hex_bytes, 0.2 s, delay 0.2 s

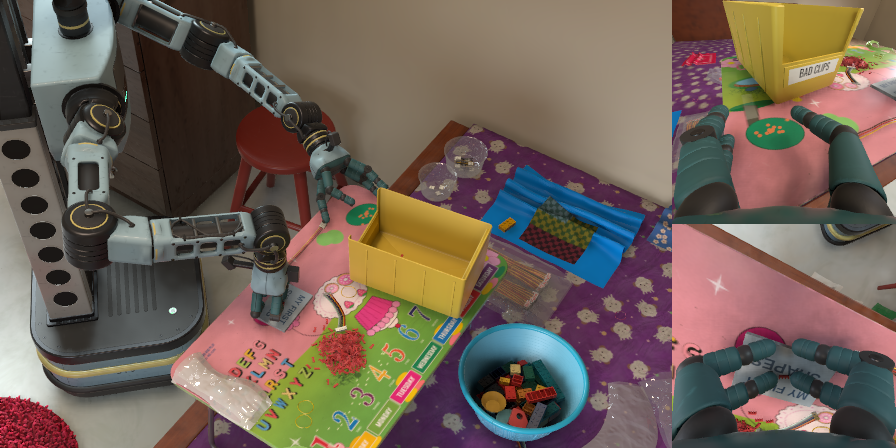R -124 1531 1158, -2 100 0, 17 0 99, 13, tips 19 -15 109, 19 15 109, -19 14 109, -19 -14 109. L 36 1499 1404, 50 33 -80, -84 -3 -54, 64, tips 19 14 131, 19 -66 131, -19 -66 131, -19 67 131. Camera 2259, 0 75 67, 100 0 0

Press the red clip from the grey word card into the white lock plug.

7F97FD8008007F881DFEE80083A8008007CB8008007C77F68008397F58008008008008008006CD800800800800800800800800800800800800
